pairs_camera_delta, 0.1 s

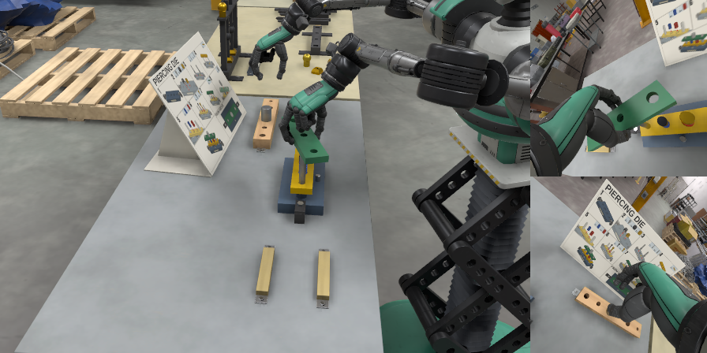R 13 -286 1607, 0 86 50, -100 -2 4, 38, tips 15 20 125, 24 73 125, 6 73 125, -10 41 66, -22 39 60. L 87 -93 1301, 0 86 51, 97 -11 20, 46, tips 15 -16 125, 24 -77 126, 7 -77 126, -10 -43 56, -22 -41 51. Base. Camera 782, 0 -86 -51

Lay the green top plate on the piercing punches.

R: position x=+1 y=+0 z=+0 rotation rx=-0.1 ry=-0.1 rz=+0.0 grip=+1 thumb thumb_x=+0 thumb_y=+0 thumb_z=+0 index index_x=+0 index_y=+1 index_z=+0 middle middle_x=+0 middle_y=+0 middle_z=+0 ring ring_x=+0 ring_y=+0 ring_z=+0 little little_x=+0 little_y=+0 little_z=+0 | L: position x=+4 y=-30 z=+28 rotation rx=+0.0 ry=+7.8 rz=+4.6 grip=-15 thumb thumb_x=+3 thumb_y=-36 thumb_z=-10 index index_x=-3 index_y=+18 index_z=-4 middle middle_x=-1 middle_y=+19 middle_z=-7 ring ring_x=+0 ring_y=+0 ring_z=+0 little little_x=+0 little_y=+0 little_z=+0 | base forward=+0 left=+0 turn_left=+0.0
